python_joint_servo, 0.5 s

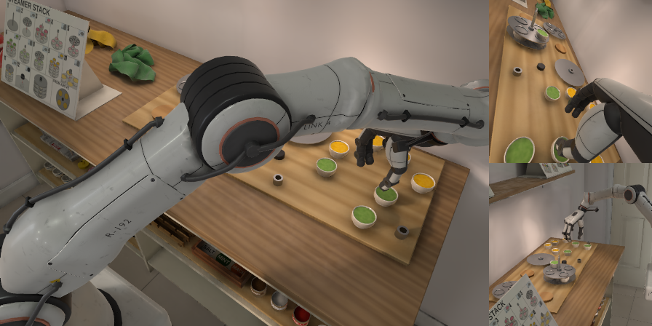R joints 37 49 59 14 87 -125, 689 -301 944, 1 0 -100, 64 77 0, 61, tips 22 25 177, 34 107 178, 9 108 178, -14 57 94, -31 56 84. Torso joints 505. Base. Camera 55 -348 1514, 60 39 -70, 55 -83 1
arm.servo_j([0.642, 0.854, 1.037, 0.240, 1.519, -2.175])
arm.gripper.move(0.061)
arm.move_thumb(0.022, 0.025, 0.177)
arm.move_index(0.034, 0.107, 0.178)
arm.move_middle(0.009, 0.108, 0.178)
arm.move_ring(-0.014, 0.057, 0.094)
arm.move_little(-0.031, 0.056, 0.084)
torso.move(0.505)
base.move(0.000, 0.000, 0.000)

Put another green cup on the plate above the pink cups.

arm.servo_j([0.686, 0.989, 0.848, 0.179, 1.615, -2.213])
arm.move_thumb(0.021, 0.025, 0.177)
arm.move_little(-0.030, 0.056, 0.084)
